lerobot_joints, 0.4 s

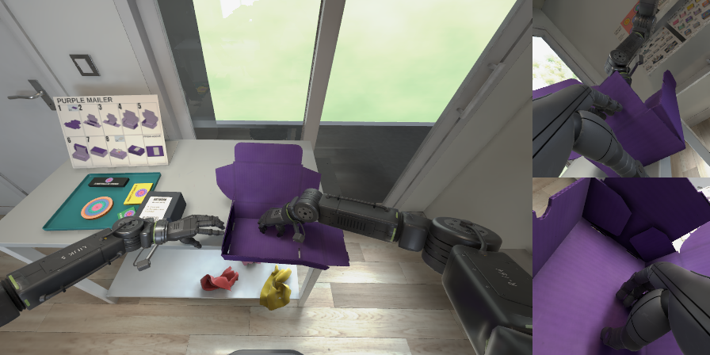R joints 58 33 -86 94 70 -42 -12, 474 -17 815, 0 0 -100, 32 95 0, 38, tips 13 16 104, 17 67 105, 3 65 105, -10 66 102, -24 68 92. L joints 24 63 -54 99 -31 44 77, 421 166 875, 13 -61 -78, -17 76 -63, 81, tips 13 10 103, 18 -86 105, 3 -90 105, -11 -90 102, -23 -88 86. Torso joints 743. Base. Head 0 45. Camera 131 3 1416, 71 0 -71, 0 -100 0
{"right_j1.pos": 58.0, "right_j2.pos": 33.5, "right_j3.pos": -85.8, "right_j4.pos": 94.4, "right_j5.pos": 69.7, "right_j6.pos": -42.1, "right_j7.pos": -12.4, "right_grip.pos": 47, "right_thumb_x.pos": 12.9, "right_thumb_y.pos": 15.7, "right_thumb_z.pos": 104.5, "right_index_x.pos": 17.0, "right_index_y.pos": 66.9, "right_index_z.pos": 105.4, "right_middle_x.pos": 3.0, "right_middle_y.pos": 64.9, "right_middle_z.pos": 105.3, "right_ring_x.pos": -10.3, "right_ring_y.pos": 65.9, "right_ring_z.pos": 102.0, "right_little_x.pos": -23.6, "right_little_y.pos": 67.9, "right_little_z.pos": 92.1, "left_j1.pos": 24.4, "left_j2.pos": 62.6, "left_j3.pos": -53.6, "left_j4.pos": 99.0, "left_j5.pos": -30.7, "left_j6.pos": 43.5, "left_j7.pos": 76.7, "left_grip.pos": 100, "left_thumb_x.pos": 12.6, "left_thumb_y.pos": 10.2, "left_thumb_z.pos": 102.7, "left_index_x.pos": 18.0, "left_index_y.pos": -86.0, "left_index_z.pos": 105.3, "left_middle_x.pos": 3.1, "left_middle_y.pos": -89.6, "left_middle_z.pos": 104.8, "left_ring_x.pos": -10.5, "left_ring_y.pos": -90.1, "left_ring_z.pos": 101.9, "left_little_x.pos": -23.4, "left_little_y.pos": -87.8, "left_little_z.pos": 85.7, "t1.pos": 743.1, "forward.pos": 0.0, "left.pos": 0.0, "turn_left.pos": 0.0, "pan.pos": -0.1, "tilt.pos": 45.0}

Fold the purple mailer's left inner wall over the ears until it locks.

{"right_j1.pos": 57.3, "right_j2.pos": 33.2, "right_j3.pos": -86.4, "right_j4.pos": 93.1, "right_j5.pos": 69.8, "right_j6.pos": -41.9, "right_j7.pos": -13.2, "right_grip.pos": 55, "right_thumb_x.pos": 11.9, "right_thumb_y.pos": 7.7, "right_thumb_z.pos": 104.5, "right_index_x.pos": 18.1, "right_index_y.pos": 69.3, "right_index_z.pos": 105.2, "right_middle_x.pos": 4.1, "right_middle_y.pos": 59.7, "right_middle_z.pos": 105.3, "right_ring_x.pos": -10.4, "right_ring_y.pos": 65.4, "right_ring_z.pos": 102.4, "right_little_x.pos": -23.6, "right_little_y.pos": 67.9, "right_little_z.pos": 92.1, "left_j1.pos": 41.7, "left_j2.pos": 51.9, "left_j3.pos": -63.0, "left_j4.pos": 89.7, "left_j5.pos": -44.7, "left_j6.pos": 55.2, "left_j7.pos": 88.5, "left_grip.pos": 100, "left_thumb_x.pos": 12.7, "left_thumb_y.pos": 10.2, "left_thumb_z.pos": 102.8, "left_index_x.pos": 18.0, "left_index_y.pos": -93.0, "left_index_z.pos": 102.3, "left_middle_x.pos": 3.2, "left_middle_y.pos": -90.0, "left_middle_z.pos": 105.1, "left_ring_x.pos": -10.5, "left_ring_y.pos": -90.1, "left_ring_z.pos": 101.9, "left_little_x.pos": -23.7, "left_little_y.pos": -87.6, "left_little_z.pos": 86.1, "t1.pos": 742.3, "forward.pos": 0.1, "left.pos": -0.1, "turn_left.pos": 0.0, "pan.pos": -0.1, "tilt.pos": 44.9}
